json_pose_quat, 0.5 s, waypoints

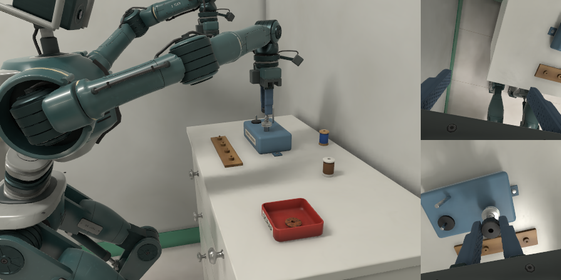R 574 -32 122, -1 -1 -100, -5 -100 1, 24. L 482 280 245, 0 0 -100, 0 -100 0, 110. Base. Camera 259 -879 371, 16 92 -35, 98 -19 -7
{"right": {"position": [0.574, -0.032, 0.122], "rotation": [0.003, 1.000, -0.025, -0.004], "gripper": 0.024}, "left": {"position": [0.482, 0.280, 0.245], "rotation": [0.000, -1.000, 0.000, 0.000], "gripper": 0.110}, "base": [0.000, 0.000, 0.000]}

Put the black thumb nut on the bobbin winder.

{"right": {"position": [0.574, -0.032, 0.112], "rotation": [0.003, 0.993, -0.121, -0.004], "gripper": 0.000}}
